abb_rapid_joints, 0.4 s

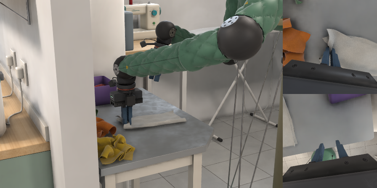R joints -9 21 -16 131 13 -99 17, 505 -203 102, 27 5 -96, 17 -99 0, 39. L joints 58 31 -92 94 60 -73 -12, 695 62 14, 0 0 -100, -99 -17 0, 6. Torso joints 891. Base. Camera 1019 1442 560, -25 -92 -30, -96 27 -2
T_ROB_R: MoveAbsJ [-9.4,20.6,-16.2,130.8,13.3,-98.6,16.6], vmax, fine, tool0;
T_ROB_R: g_MoveTo 38.6;
T_ROB_L: MoveAbsJ [57.9,31.0,-92.4,93.7,60.1,-73.4,-12.5], vmax, fine, tool0;
T_ROB_L: g_MoveTo 6.4;
Set_torso [891.4];
Set_base [0.0,0.0,0.0];

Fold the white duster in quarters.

T_ROB_L: MoveAbsJ [58.0,31.5,-92.6,95.5,59.0,-74.0,-11.0], vmax, fine, tool0;
T_ROB_L: g_MoveTo 7.6;
Set_base [0.0,-0.1,0.0];
